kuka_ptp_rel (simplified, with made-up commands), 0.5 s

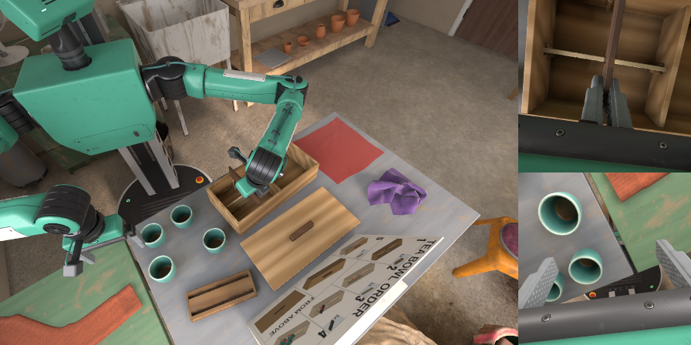R joints 95 17 -83 92 -85 98 -104, 569 5 172, 0 0 -100, 0 -100 0, 110. L joints 75 67 -68 106 104 -109 -118, 479 380 111, -32 -12 -94, -35 94 0, 5. Torso joints 490. Base. Camera 919 275 800, -58 18 -80, 33 94 -3

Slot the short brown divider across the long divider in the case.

L: PTP_REL {A1 -2.14, A2 0.76, A3 -0.52, A4 1.45, A5 -2.98, A6 3.24, A7 -0.61}
L: GRIP(0.3)
